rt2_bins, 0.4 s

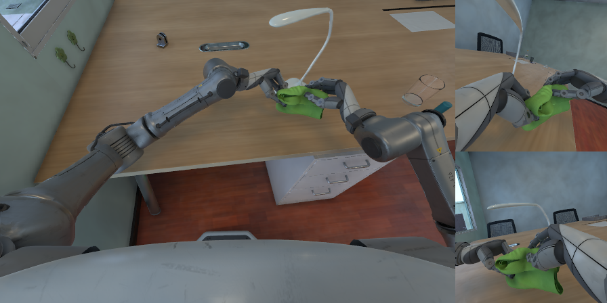R 541 -250 136, 54 62 -57, 84 -37 39, 2, tips 21 60 129, 25 82 135, 8 74 144, -11 64 132. L 572 -201 103, -43 -70 -57, -77 62 -18, 3, tips 16 -37 135, 25 -56 136, 8 -56 137, -11 -52 132. Camera 122 -3 527, 52 -1 -85, -2 -100 0

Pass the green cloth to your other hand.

0 128 128 127 128 128 129 191 121 81 146 129 143 130 130 165 138 128 152 131 128 128 128 128 128 128 255 129 128 127 128 128 127 128 128 128 128 128 128
